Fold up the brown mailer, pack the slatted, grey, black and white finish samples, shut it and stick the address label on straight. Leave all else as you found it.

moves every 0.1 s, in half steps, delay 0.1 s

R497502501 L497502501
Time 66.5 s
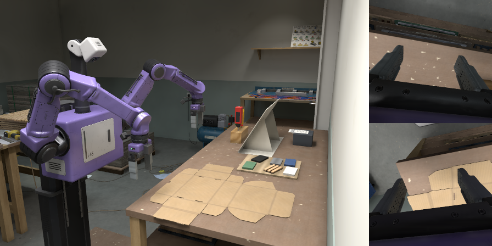C514 R458621524500600500543500591094e399523480 L520612680500600500542500591094e461525627

R497496501 L497496501
R497482501e512490496 L497482501e512490496
R497464501e512472496 L497464501e512472496
R497452501e514458497 L497452501e512458498
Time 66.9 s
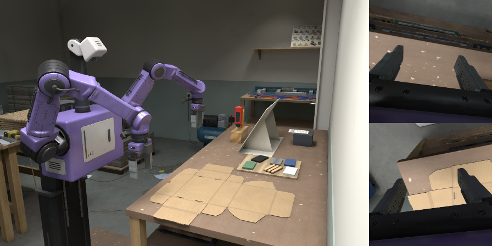C514 R458618524500600500542500591094e398520480 L520609680500600500542500591094e461523627

R497454501e516458498 L496456500e513458499
R497468501e516472498 L496470500e513472499
hold
hold
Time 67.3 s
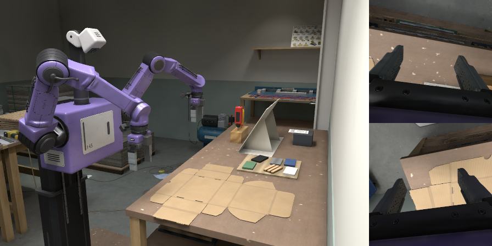C514 R458612524500600500542500591094e399513480 L519603680500600500542500591094e461516627

hold
hold
hold
L497500501 B496500500
B484500500
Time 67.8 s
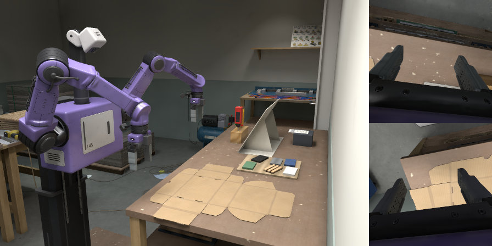C514 R458612524500600500542500591094e398513480 L519603680500600500542500591094e461516627

B468500500
B455500500
B449500500
B449500500
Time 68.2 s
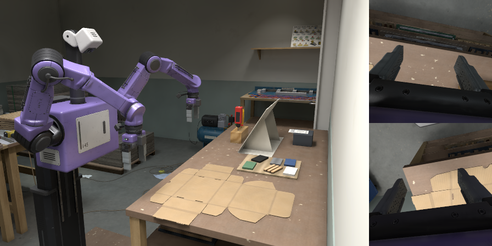C514 R449612528499600500542500591094e388513485 L510603685499600500542500591094e450516632

B456500499
B469500499
B486500500
B497500505
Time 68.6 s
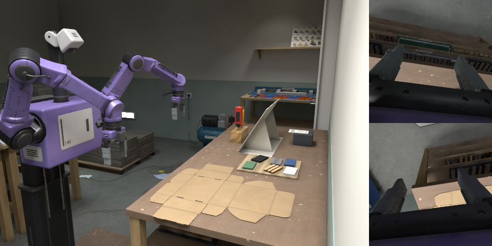C514 R429611537500600500542500591094e370513493 L491602693500600500542500591094e433516640

B501500514
B501500527
R496500505 L493500506 B500500539
B500500549
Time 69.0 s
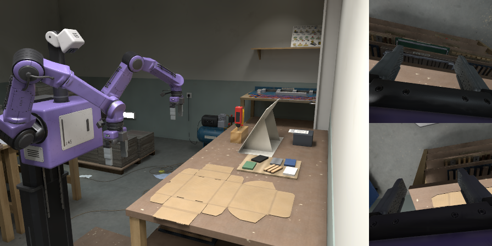C514 R432612540500600500538500593094e376513495 L486603700500600500538500593094e428516646

R495500507 L493502506 B500500557
L497502503 B500500565
B500500572
L497502501 B498500581
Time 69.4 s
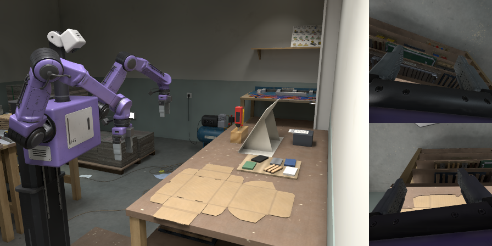C514 R438612555500600500522500598094e391513501 L464603721500600500522500598094e416516659

B498500583
R491498505 B499500582
L494500500 B501500581
B501500579
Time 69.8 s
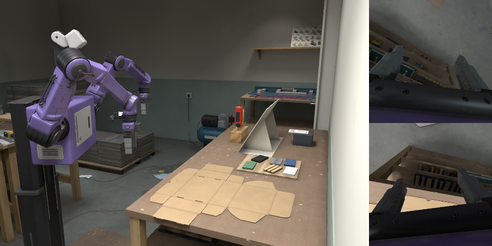C514 R440612577500600500498500600094e408513513 L425603745500600500497500600094e394516672

B501500575
B501500569
B501500562
B500500554
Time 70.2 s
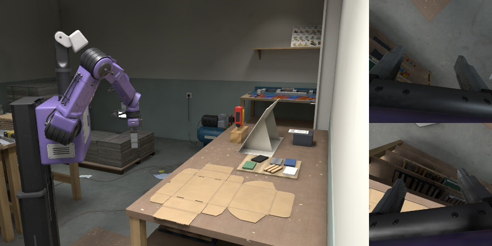C514 R440612594500600500478500598094e419513523 L393603756500600500478500598094e378516678

L499500497 B500500545
B500500534
R500502496 L501500496 B500500522
B500500511
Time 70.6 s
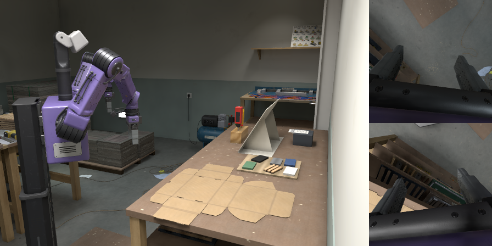C514 R436612607500600500464500593094e427513534 L367603760500600500464500593094e363515681

L501502498 B505500503
B516500500
B530500499
B543500499
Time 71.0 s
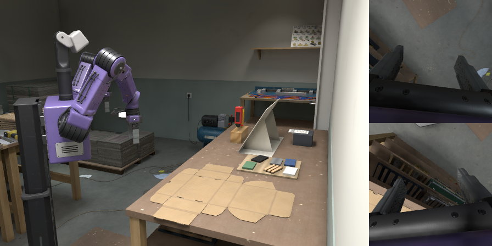C514 R439611609500600500463500593094e433513537 L368602761501600500463500593094e369516683

R507504505 B553500499
B560500499
B562500500
B560500500
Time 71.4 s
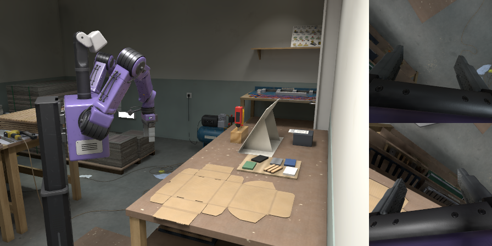C514 R462612618500600500463500593094e455513546 L391603770500600500463500593094e391516692

B554500500
B545500500
L494500498 B533500500
B519500501
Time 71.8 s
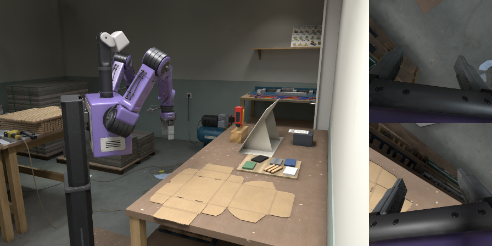C514 R483612626499600500463500593094e474513553 L411603778500600500463500593094e410516699

B506500498
B500500491
B499500480
L500500496 B500500468
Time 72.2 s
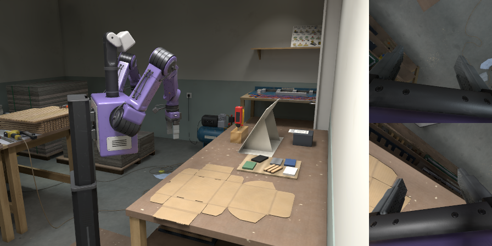C514 R484612625500600500465500594094e474513551 L416603779500600500465500594094e414516699

R504504500 L507502498 B500500457
R503504499 B500500447
L499500497 B500500439
B500500432
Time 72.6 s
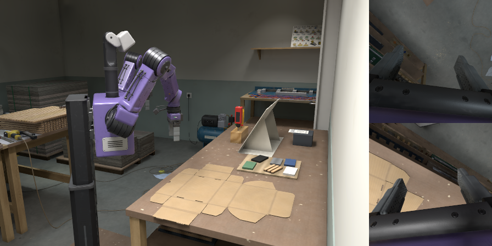C514 R488612616500600500475500597094e468513544 L437603776500600500475500597094e424516697

R495500496 L497500497 B500500427
B500500422
B500500420
L498502499 B500500419
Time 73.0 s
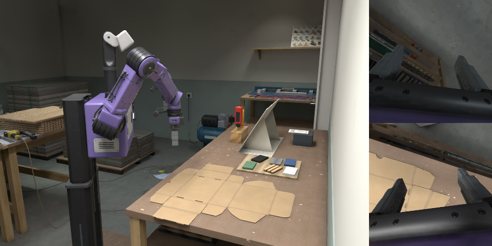C514 R489612593500600500500500600094e451513527 L478603761500600500499500600094e450516687

L496500499 B500500421
B500500423
B500500428
B500500433
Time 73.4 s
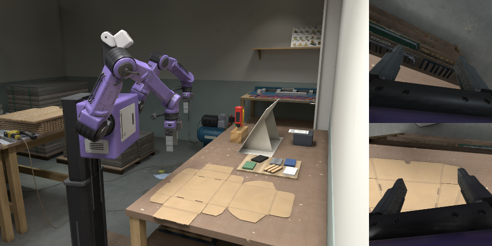C514 R485612573500600500523500597094e433513517 L513603739500600500522500597094e468516673

L497502503 B500500441
B500500450
B499500461
R509502499 L507504498 B499499472
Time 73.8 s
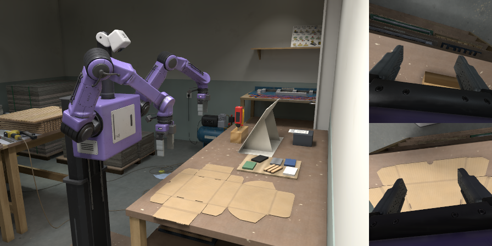C514 R478612559500600500538500592094e422514512 L534602718500600500538500592094e480516661

L509506499 B499499483
R508504501 L504504501
hold
R497498503
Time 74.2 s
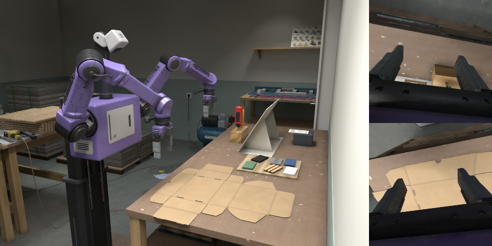C514 R478612556499600500542500591094e420514512 L540603712500600500542500591094e483517659

hold
hold
L503500499
hold
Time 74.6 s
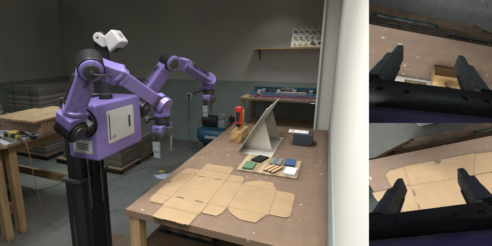C514 R477612556500600500542500591094e420514512 L539603713500600500542500591094e482517659

hold
hold
B500500500
R501502503504502501500
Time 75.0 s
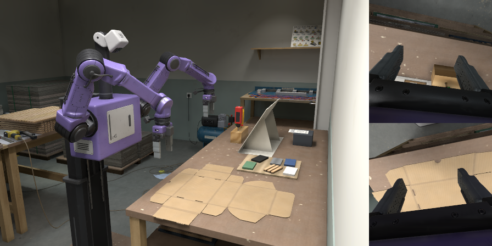C514 R477612556500600500542500591094e420514512 L539603713500600500542500591094e483517659

R504508506510506502500e504504495
R509514514520512504500e508508490
R518520520533520504500e511512487
R532522528544530502500e516518481
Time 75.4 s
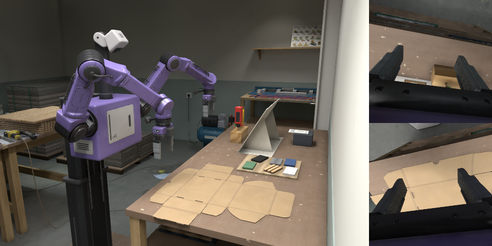C514 R478614558499600507546494588094e422516511 L539603713500600500542500591094e483517659

R550518532552540499500e518522475
R573502539559548491500e516524470
R596478545565558483500e511524468
R621454541566568474500e507522466
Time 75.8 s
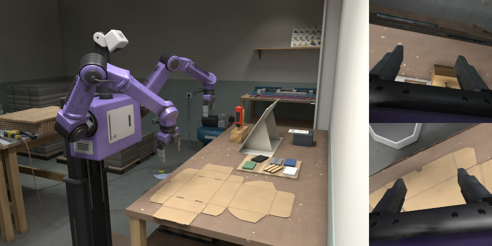C514 R488616564506592538565468569094e425519506 L539603713500600500542500591094e483517659

R643434520566580470500e503522465
R660426482562592469500e502524462
R665430432554604472500e498526461
R658444382547612478500e499530459
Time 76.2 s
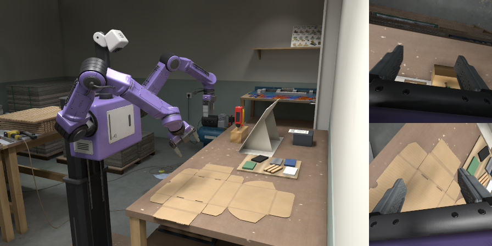C514 R512605566544569557578439515094e425523500 L539603713500600500542500591094e483517659

R638466337538620485500e497532458
R605494299531624497500e496532455
R562516273528628511500e491534451
R515534265531630525500e483536446
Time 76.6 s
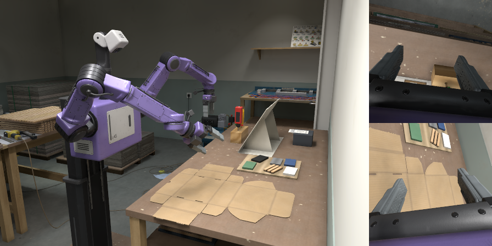C514 R535600538580555526559438449094e425528493 L539603713500600500542500591094e482517659

R468552277537628538500e475538445
R425568305541620548500e471538448
R392582343546606557500e470536451
R370588384550594563500e469536453
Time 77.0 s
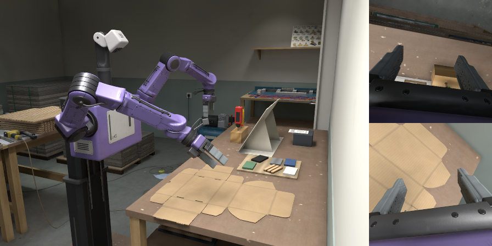C514 R529610501567572483516463408094e420535484 L539603713500600500542500591094e483517659

R357590420553582566500e470538456
R356584450554570564500
R370570476553558557500
R390552495548544547500
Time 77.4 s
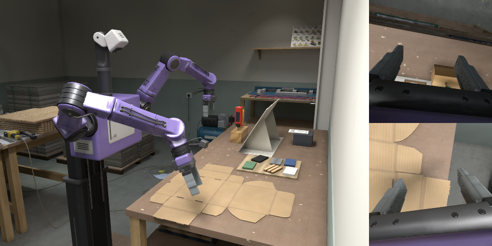C514 R505625487527595487478493403094e414542476 L539603713500600500542500591094e483517659

R416534506539532537500
R441520509528522526500
R467510506518514516500
hold
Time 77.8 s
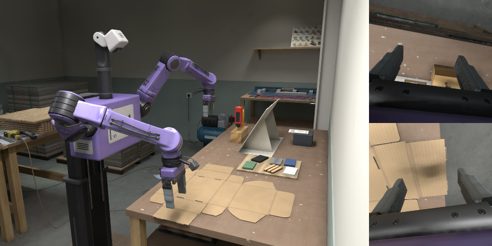C514 R491631487506600506459508409094e411546473 L539603713500600500542500591094e483517659

hold
hold
L494494472
L487486441
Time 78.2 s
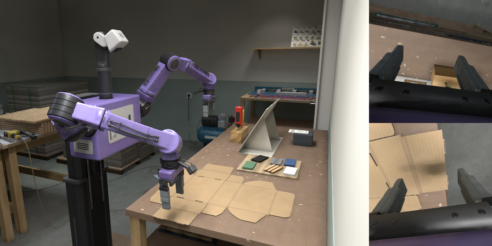C514 R490631488504600508457509410094e411546473 L539603713500600500542500591094e482516658

L478478403
L473470378
L469468361e446472393
L467468360e447486378
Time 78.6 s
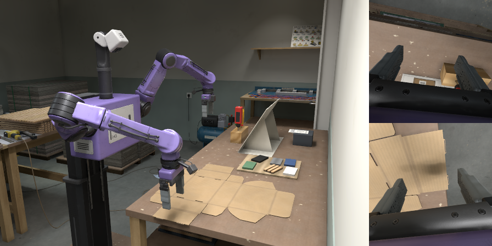C514 R490631488504600508457509410094e411546473 L536599696501600500542500591094e474511644

L470474374e450494392
L477478394e453498419
L483486433
R499498502 L491494468
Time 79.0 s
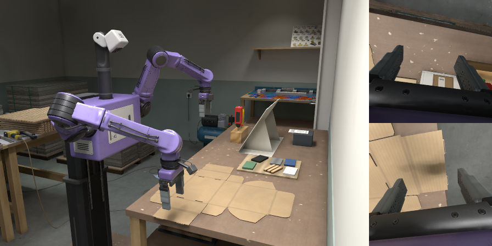C514 R490631487504600508457509410094e411546473 L531594675500600501542499591094e466510628

hold
hold
hold
hold
